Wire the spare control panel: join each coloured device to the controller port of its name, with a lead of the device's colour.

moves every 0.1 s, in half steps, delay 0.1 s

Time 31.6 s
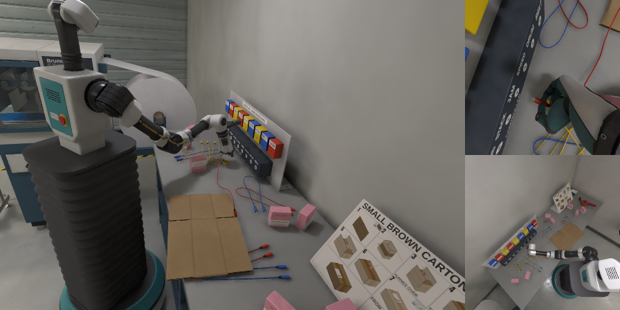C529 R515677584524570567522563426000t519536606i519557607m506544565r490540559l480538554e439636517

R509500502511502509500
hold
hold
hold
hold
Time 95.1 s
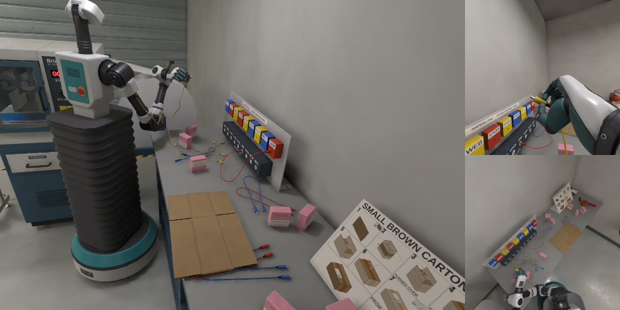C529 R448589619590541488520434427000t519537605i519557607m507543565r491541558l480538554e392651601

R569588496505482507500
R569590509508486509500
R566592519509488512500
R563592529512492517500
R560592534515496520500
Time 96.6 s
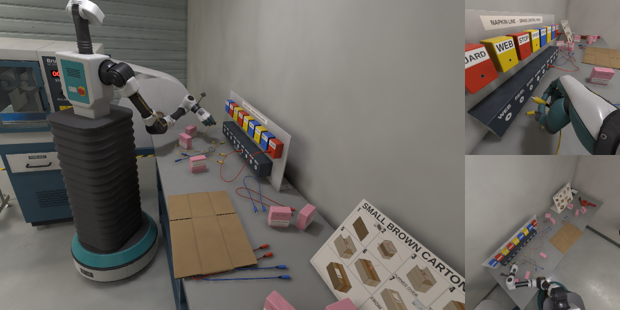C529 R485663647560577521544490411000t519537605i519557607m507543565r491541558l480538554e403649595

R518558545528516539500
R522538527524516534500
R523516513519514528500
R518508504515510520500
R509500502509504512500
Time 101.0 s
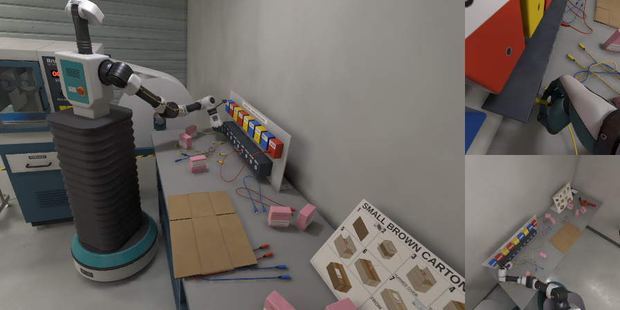C529 R498678661532588536529528408000t515537605i518558608m507543565r491541558l480538554e416631613

R499492502
R496492499
R493492499
R493492499
hold
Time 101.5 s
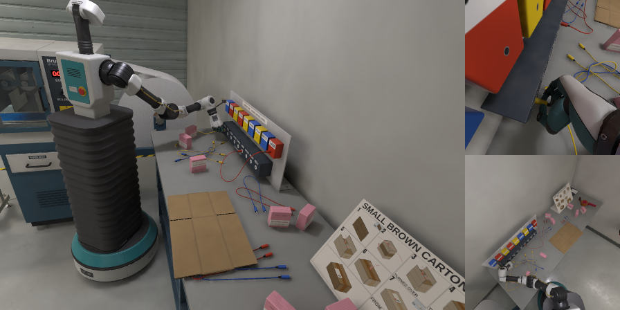C529 R498678661532587537529528408000t516537605i518558608m507543565r491541558l480538554e415633612

hold
Rt504519487i505480486l500500501
R496492499t501507496i501492496l500500501
Rt500499500i500501500l501500500
Rt500497500i500503500l501500500
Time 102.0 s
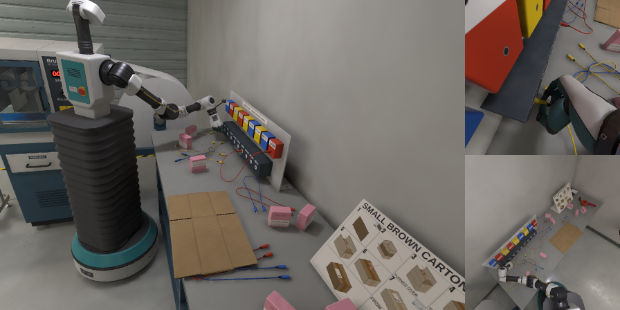C529 R498678661532587537529528409000t516536606i518558608m507543565r491541558l479538555e415633611

Rt500495501i500504499
Rt499483499i498515498m500500504r500500502l500500502
Rt496477507i496527505m500500506r500499506
Rt498482507i497520506m500500506l500501504
Ri499509505m499500505
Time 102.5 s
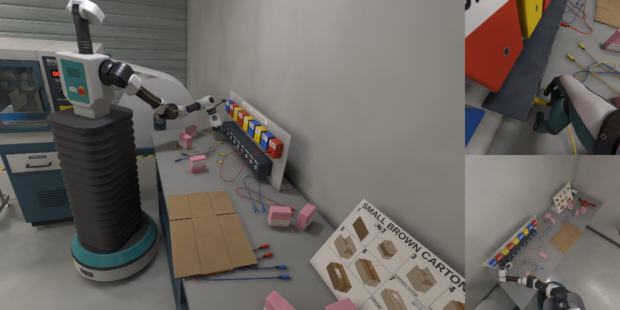C529 R497677661532587537529528409030t514517610i515580612m507543569r491540562l479538556e415633612

Rt501497502m499500504r500500502l500501503
Rt500499501i500498501r500500502
Rt501499500i500499500
R497494498498498496500
R492476494491494483500
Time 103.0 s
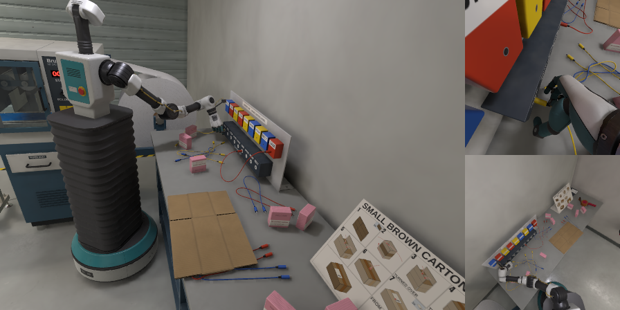C529 R497677661532587537529528409037t515511613i515583615m506543574r491540565l479539560e415633611

R484458485482488468500
R462440465474484459500
R442430444469484455500
R433420427471486457500
R433414414472488458500
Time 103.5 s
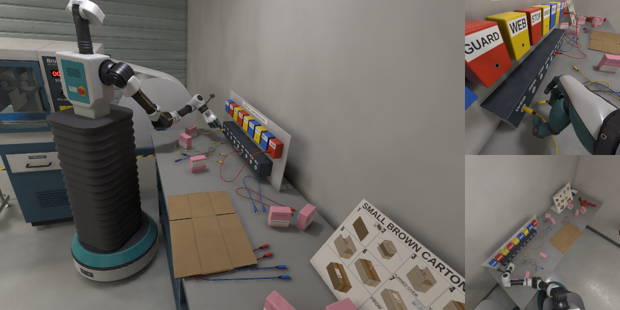C529 R490665652554580525544499410037t515510613i515583614m506543574r491540565l479539560e408643602

R445404411472490461500
R459396417468488463500
R460392431466478466500
R452398447462466470500
R443426478458452482500
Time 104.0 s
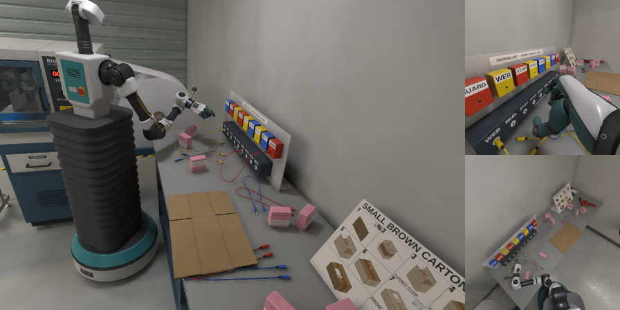C529 R479640632574565516551461423037t515510613i515583614m506543574r491540565l479539560e403652579

R440462512457440494500
R438490540456432504500
R438506553458430508500
R441516556461432508500
R445522554464436510500
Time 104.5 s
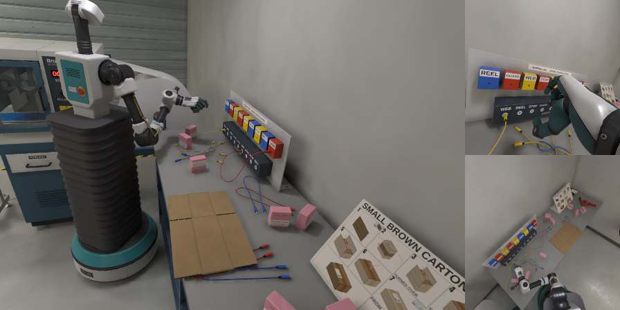C529 R463635638562572530578441478037t515510613i515583614m506543574r491540565l479539560e397654563

R452522549470446509500
R461518540477456507500
R475510526486472505500
R487502513
R496498505
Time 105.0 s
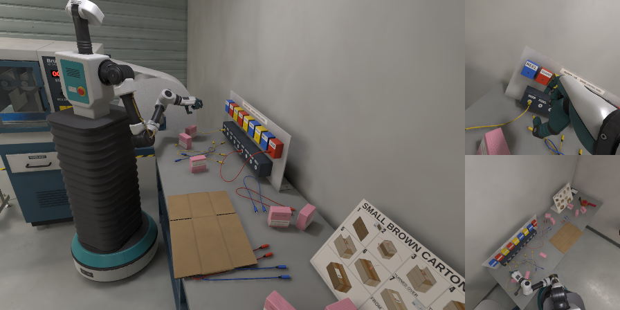C529 R453640648546582534582446521037t515510613i515583614m506543574r491540565l479539560e393656560

R499498502500500500500
hold
B499499498
B493494491
B486488480
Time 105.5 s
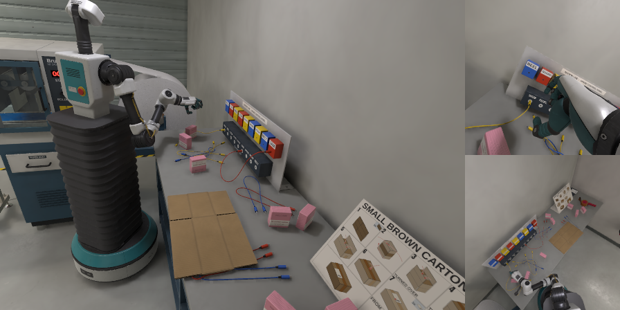C529 R454640647546582534582446521037t515510613i515583614m506543574r491540565l479539560e393655560

B481484474
B481484474
B487488482
hold
hold
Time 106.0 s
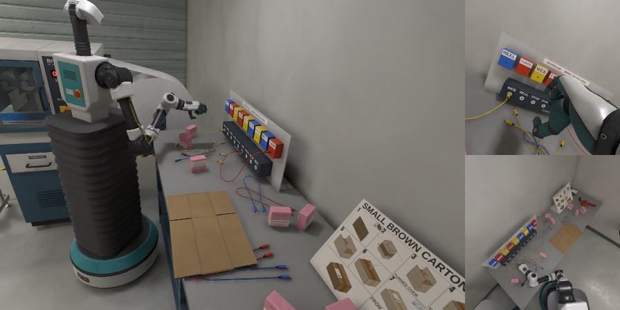C529 R463640624548582531583446514037t515510613i515583614m506543574r491540565l479539560e395655544

hold
hold
hold
hold
hold
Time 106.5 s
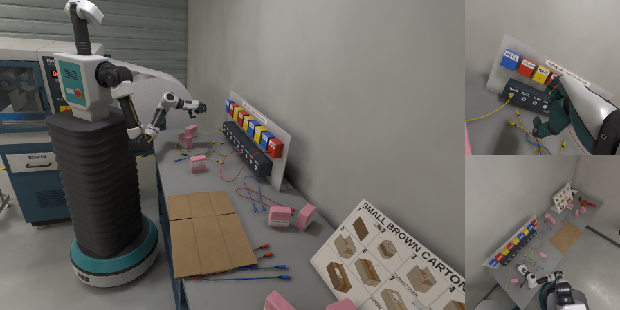C529 R462640628548582530583446515037t515510613i515583614m506543574r491540565l479539560e395655545

hold
hold
hold
R485508516490486503500
R472520529482468506500
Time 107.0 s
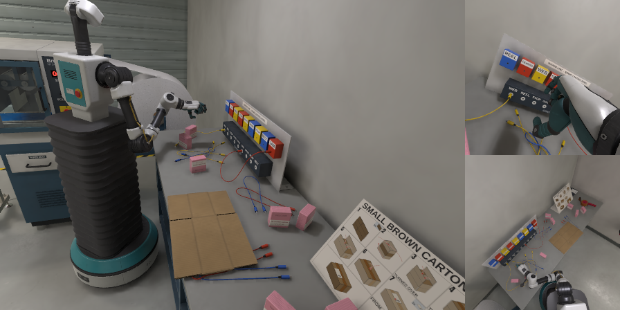C529 R462640627548582530583446515037t515510613i515583614m506543574r491540565l479539560e395656545

R455530541475450509500
R444536545470440509500
R436540546468434508500
R432540541468432508500
R431540533470430509500
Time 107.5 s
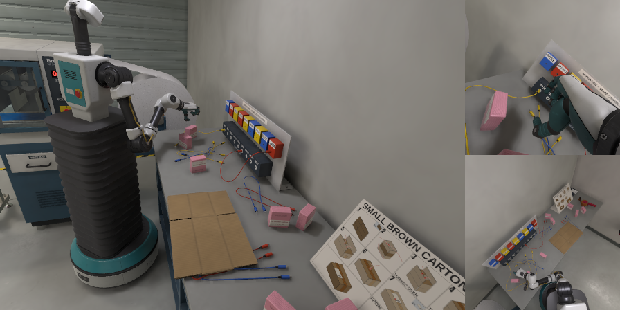C529 R449649637528592527567461563037t515510613i515583614m506543574r491540565l479539560e393656546

R430538524470428509500
R430538514471428508500
R427536506472428506500
R428536494476428504500
R431538484478426503500
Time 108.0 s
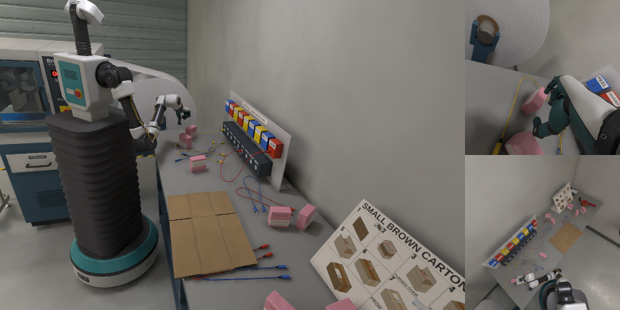C529 R431660641510599513517485597037t515510613i515583614m506543574r491540565l479539560e399654545

R439544468480426500500
R447548454484426495500
R462556442493428487500
R478560437500432480500
R492554448510444477500
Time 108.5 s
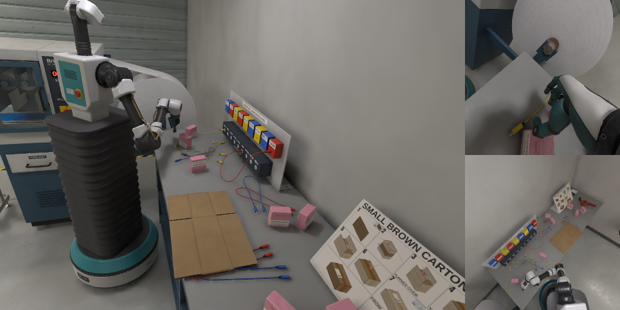C529 R418673630511599506455499589037t515510613i515583614m506543574r491540565l479539560e407648535

R503540470514456478500
R507526488516468482500
R507516498514478485500
R503508500
R500502503502496497500
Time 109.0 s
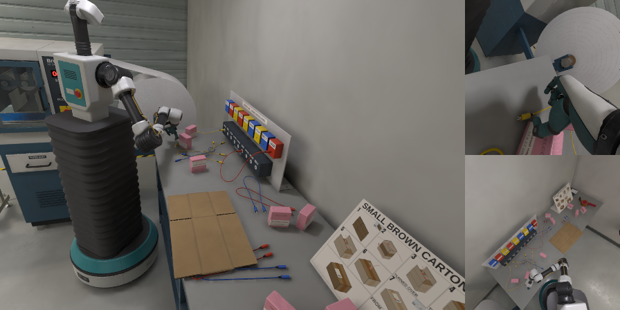C529 R420681624523595523429500570037t515510613i515583614m506543574r491540565l479539560e413638521

hold
hold
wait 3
R499500504
hold
hold
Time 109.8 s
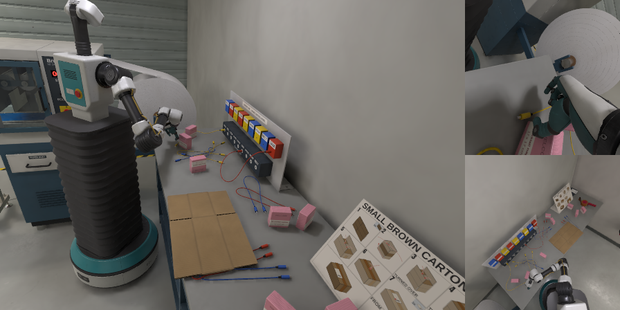C529 R420681625523594524428500570037t515510613i515583614m506543574r491540565l479539560e413638521

hold
R507518501502500497500
R513536500504500495500
R514544501507502495500
R509536505508500493500
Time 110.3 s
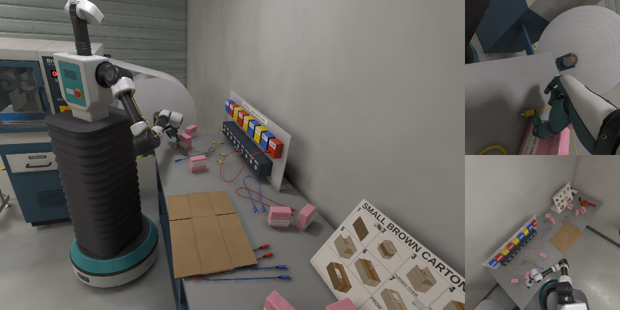C529 R422686624525594525428500570037t515510613i515583614m506543574r491540565l479539560e411639521

R503528502
R499522502
R495514503
R491506505
R482500506499502502500
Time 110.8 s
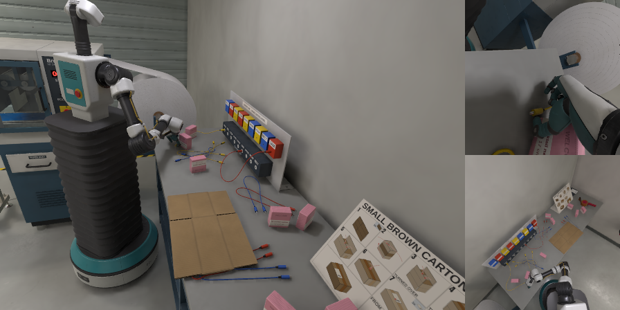C529 R423693625527592528428500570037t515510613i515583614m506543574r491540565l479539560e405643521

R475498509496500502500
R469498511493498505500
R465498516491496508500
R465498518489496511500
R464496523485496513500
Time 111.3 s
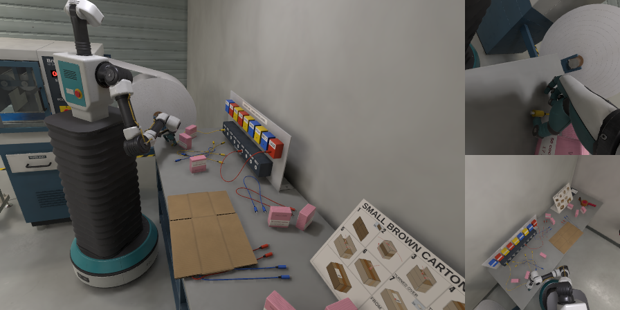C529 R416693627523594524428500569037t515510613i515583614m506543574r491540565l479539560e397649526

R464498523483496515500
R463498524482494516500
R465498528482494516500
R467498530482494516500
R472496529483496515500
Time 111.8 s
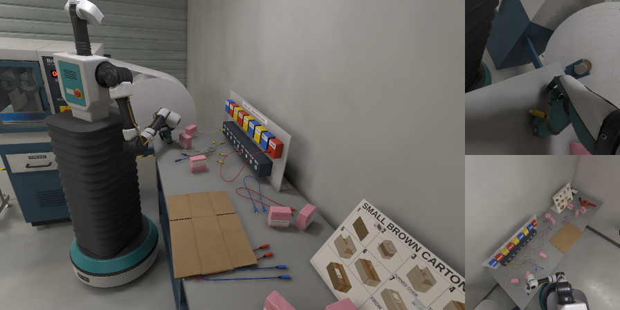C529 R406693633509599510425500566037t515510613i515583614m506543574r491540565l479539560e389657543

R479494524485496513500
R488486516485498513500
R496476505483498512500
R507466498482500514500
R512464494482500514500
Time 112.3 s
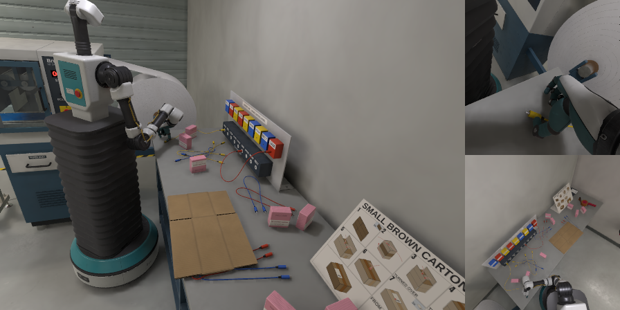C529 R402690636497600496423500564037t515510613i515583614m506543574r491540565l479539560e388658556

R508474496
R501488498
R497496500499500502500
hold
R499498502500500500500
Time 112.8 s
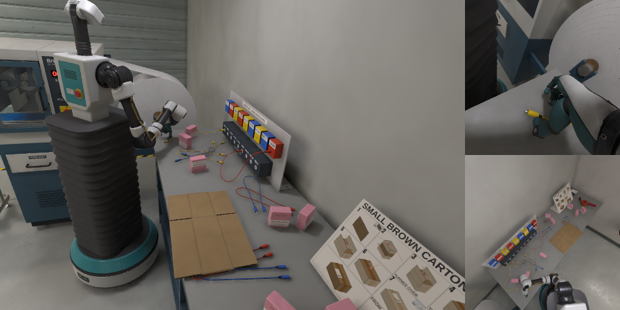C529 R404686635491599489423500564037t515510613i515583614m506543574r491540565l479539560e394657559

hold
R498496499500500500500t500507494i501493493
R502488494495502506500t502512493i502488493
R506484489491504511500t502511494i502489495
R518490486486504515500t501509498
R527500485485502513500t500502499i501495500
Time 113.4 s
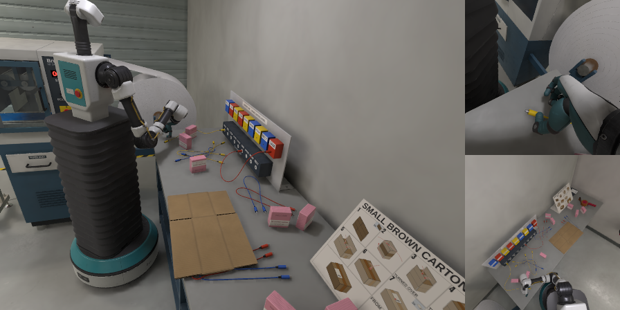C529 R405684634487598486424499565022t517521607i517572608m506543574r491540565l479539560e398656558

R529508489487500510500
R522512494491500505500t500499500
Rt501503500
hold
R497498500t500502499i500497499
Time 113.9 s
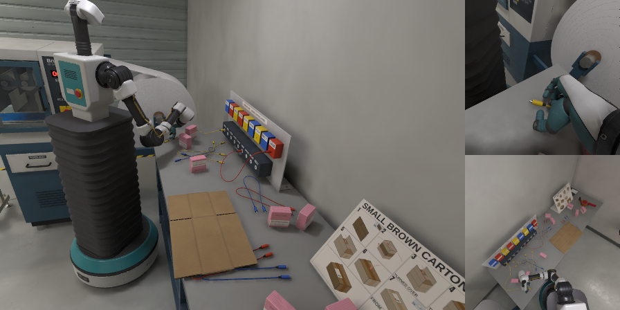C529 R410686631480595477424500565016t517524606i518568608m506543574r491540565l479539560e405653559

Rt500506498i501492497m500500498r499501498l500500498
Rt500502500i500497499m500501500r499501500l500500499
Rt500500501i499503501r500500501l500500501
Rr500500502l500500501
R498498499m500500501
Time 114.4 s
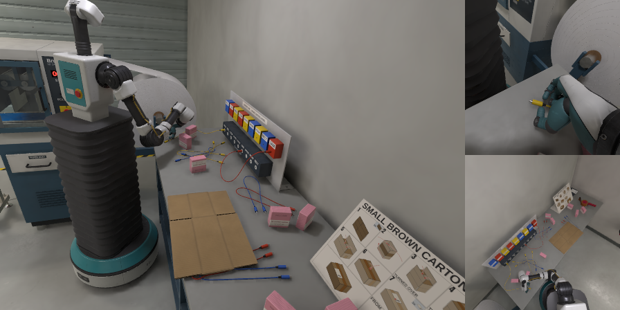C529 R410686631480595477424500565010t517528606i518564607m506544573r490540565l479539559e405653559

hold
hold
R497500500
R493514502
R489530507
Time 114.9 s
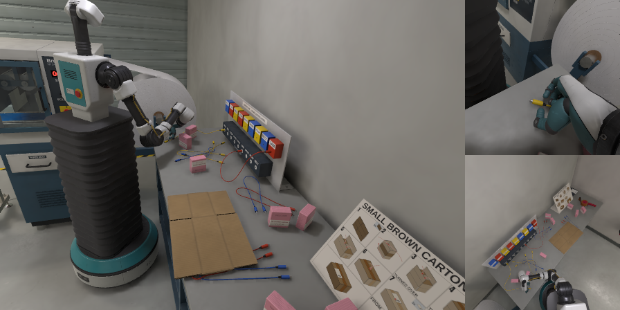C529 R410687631480595477424500565013t517527606i517567608m506544574r490540566l479539560e405653558

R488532509498500499500
R488526509
R491518505
R495516503500500500500
R496510502
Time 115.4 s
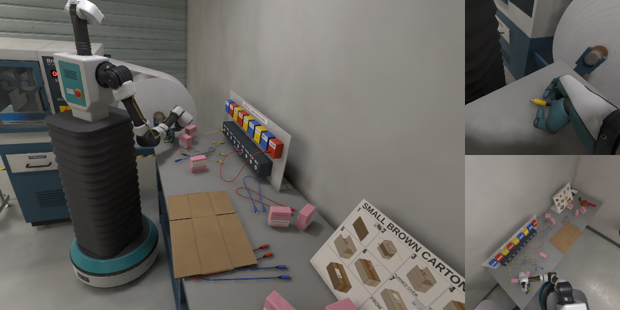C529 R408694632480595476424500565013t517527606i517567608m506544574r490540566l479539560e400655561

R498506503
hold
hold
hold
Rt500505500i501495500
hold
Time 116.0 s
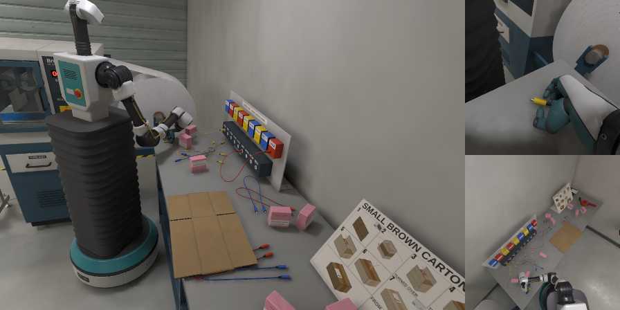C529 R408695633480595476424500565013t518527606i517567607m506544574r490540566l479539560e399655562

hold
Ri500495500
hold
Rt499497501i500496501
Ri500496501
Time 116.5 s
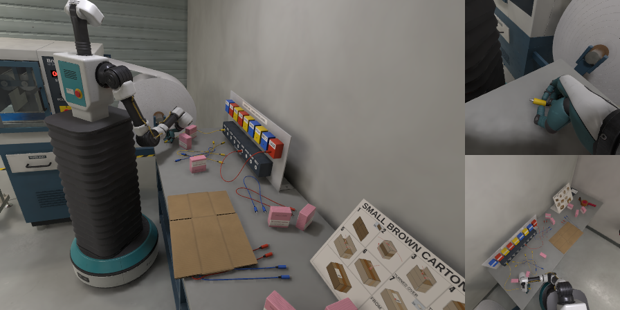C529 R408695633480595477424500565004t518532606i518560607m506544574r490540566l479539560e399655562

Ri500495500
Ri501495500
Ri501495500
Rt500505498i501495497m500500499r500500499
Rt502517492i503487490m500500497r500500497l500500498
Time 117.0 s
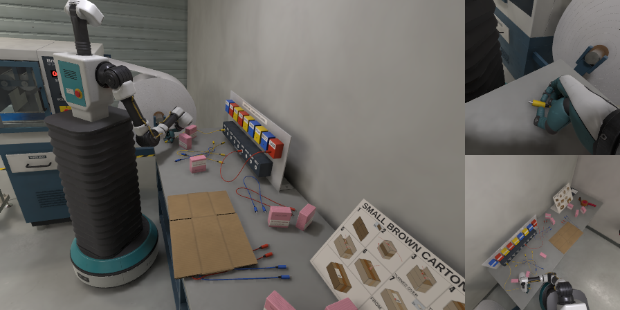C529 R408695633480595477424500565004t518530606i519554608m506544574r490540566l479539560e399655562

Rt503527484i505479482l501500497
Rt503527483i506477481m500500497r500500497
Rt503528481i506475480m500500497r500500497l501501497
Rm500500497r500500497
Rm500500497r500500497l500500498
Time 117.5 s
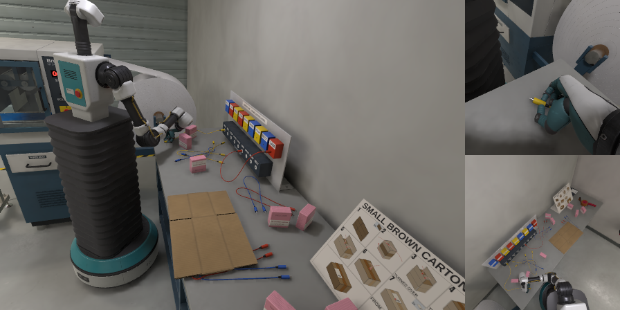C529 R408695633480595477424500565000t519534606i519555607m506544570r490540562l479540556e399655562

Rm500500497r500500497l500500498
hold
Ri506474479m500500498r500501498l502498500
hold
Rm500500499
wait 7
R495486496496514502500
